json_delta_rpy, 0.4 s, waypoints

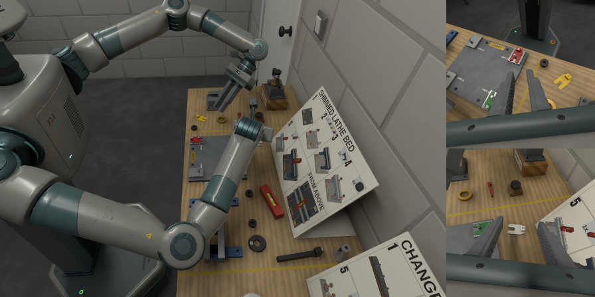R 718 106 109, 26 71 -65, 93 -36 -2, 66. L 584 236 129, -59 -35 -73, -51 86 0, 23. Base. Camera 545 -615 769, 4 69 -72, 100 -6 0

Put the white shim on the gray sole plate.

{"right": {"position": {"x": 26.8, "y": 37.7, "z": -41.8}, "rotation": {"roll": -1.6, "pitch": -0.3, "yaw": 2.0}}, "left": {"position": {"x": 36.8, "y": 16.3, "z": 8.8}, "rotation": {"roll": 0.0, "pitch": 0.0, "yaw": 32.4}}, "base": {"forward": 0.1, "left": -0.1, "turn_left": 0.0}}
